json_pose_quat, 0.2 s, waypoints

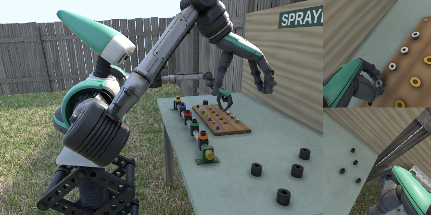R 453 -397 356, 1 0 -100, 100 0 1, 96, tips 15 -12 123, 21 106 124, 4 106 125, -13 107 122, -28 104 102. L 725 359 47, 1 0 -100, -93 38 -1, 15, tips 15 -32 124, 24 -61 125, 7 -63 125, -10 -40 63, -21 -39 57. Base. Camera 217 -891 485, 9 95 -31, 99 -11 -5
{"right": {"position": [0.453, -0.397, 0.356], "rotation": [0.003, 0.707, 0.708, 0.001], "gripper": 0.096, "thumb": [0.015, -0.012, 0.123], "index": [0.021, 0.106, 0.124], "middle": [0.004, 0.106, 0.125], "ring": [-0.013, 0.107, 0.122], "little": [-0.028, 0.104, 0.102]}, "left": {"position": [0.725, 0.359, 0.047], "rotation": [0.004, -0.558, 0.830, -0.003], "gripper": 0.015, "thumb": [0.015, -0.032, 0.124], "index": [0.024, -0.061, 0.125], "middle": [0.007, -0.063, 0.125], "ring": [-0.010, -0.040, 0.063], "little": [-0.021, -0.039, 0.057]}, "base": [0.000, 0.000, 0.000]}

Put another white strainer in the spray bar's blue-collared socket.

{"right": {"position": [0.452, -0.398, 0.356]}, "left": {"position": [0.724, 0.360, 0.061], "gripper": 0.000, "thumb": [0.016, -0.036, 0.123], "index": [0.024, -0.058, 0.124], "middle": [0.006, -0.061, 0.124], "ring": [-0.010, -0.041, 0.061], "little": [-0.021, -0.040, 0.056]}}
